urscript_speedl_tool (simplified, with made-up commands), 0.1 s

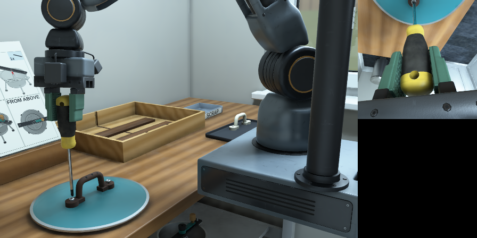R -214 162 669, -3 99 -17, 99 1 -14, 32. Base. Camera 368, 0 25 97, 100 1 0

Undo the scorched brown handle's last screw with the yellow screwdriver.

speedl(in_tool([-0.002, -0.011, 0.000, 0.34, 0.02, 1.99]), a=5)
rq_move(196)
set_base([0.000, 0.000, 0.00])
